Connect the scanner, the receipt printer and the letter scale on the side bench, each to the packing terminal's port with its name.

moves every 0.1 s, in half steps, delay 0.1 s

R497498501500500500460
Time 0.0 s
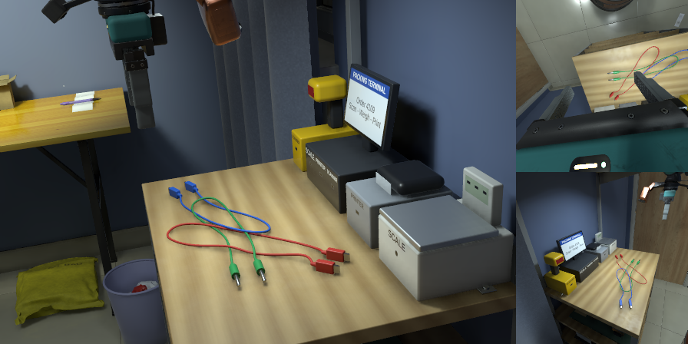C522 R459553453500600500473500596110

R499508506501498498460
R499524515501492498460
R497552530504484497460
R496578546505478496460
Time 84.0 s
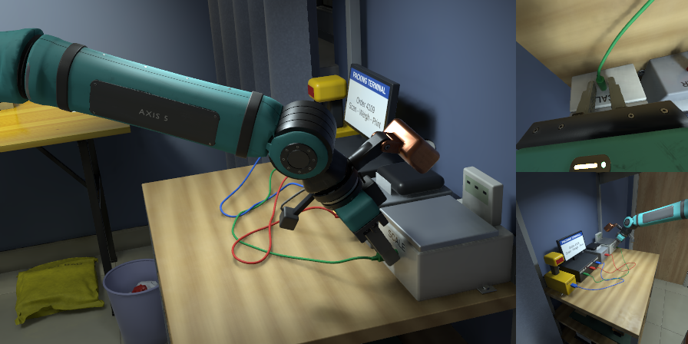C522 R540616459550586512476500597034

hold
R493490501499500497500
R486476497
R476454494
R464434492501500498500
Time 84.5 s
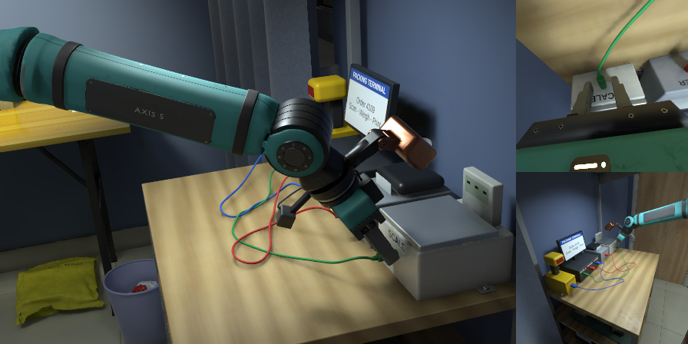C522 R538613459551585512476501597034

R453418491
R440408489
R431408486500500500540
R423410484500500500540
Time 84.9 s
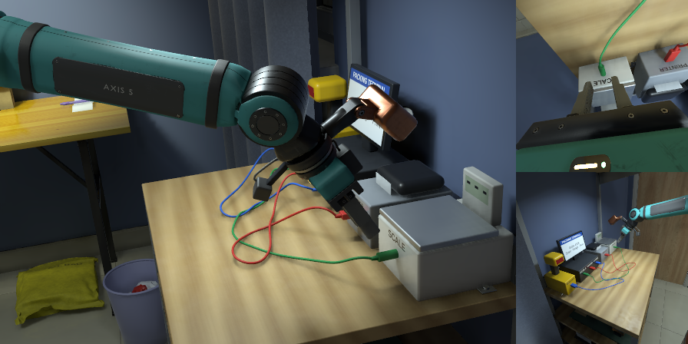C522 R529599456551585512476500597036

R425420483500500500540
R437436487500500500532
R456458490
R475476496
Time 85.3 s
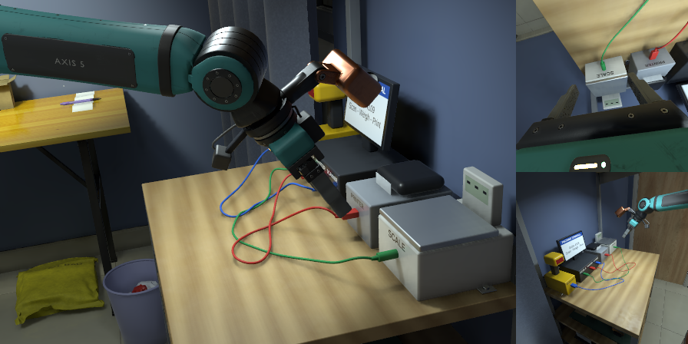C522 R518587454552585512476500597090

hold
hold
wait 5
R498496504
hold
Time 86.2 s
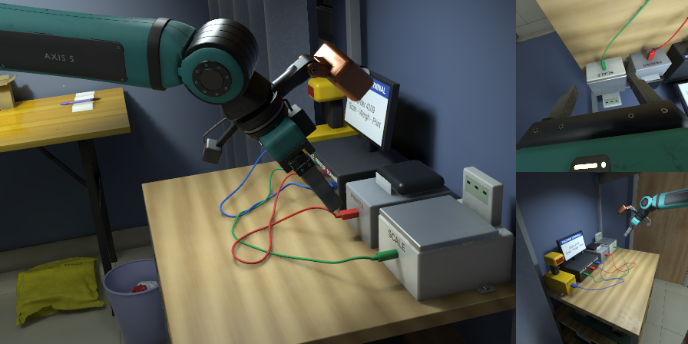C522 R517586453551585512476500597090

hold
hold
hold
hold
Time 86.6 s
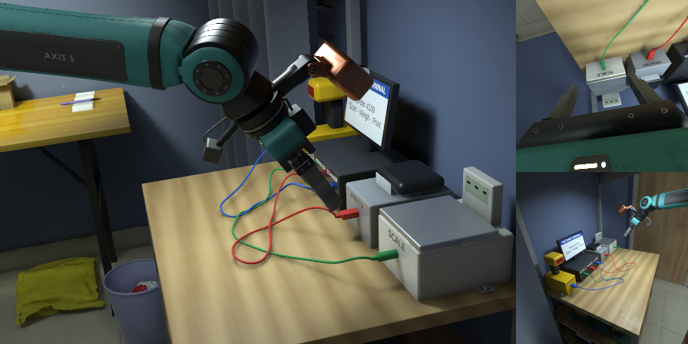C522 R517586454551585512476500597090

hold
hold
hold
hold
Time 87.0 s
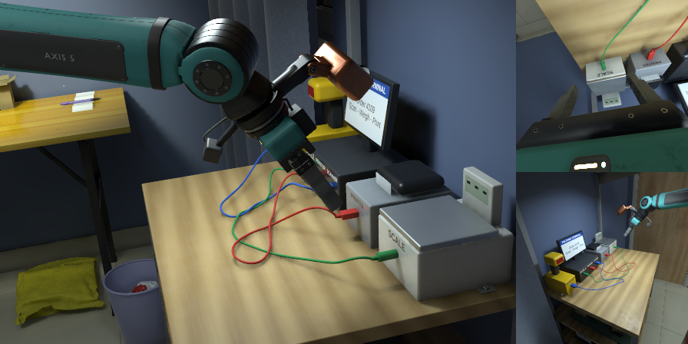C522 R517586454551585512476500597090

done
